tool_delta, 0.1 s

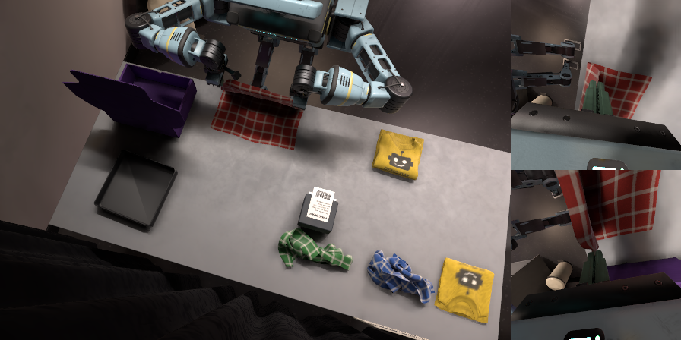R -184 1209 740, -1 99 10, -28 10 -95, 2. L 124 1220 649, 4 99 13, -28 13 -95, 2. Base. Camera 2142, -4 95 30, 100 4 0

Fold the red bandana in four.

R501523516504498500504 L500521513505500500503 B500500500
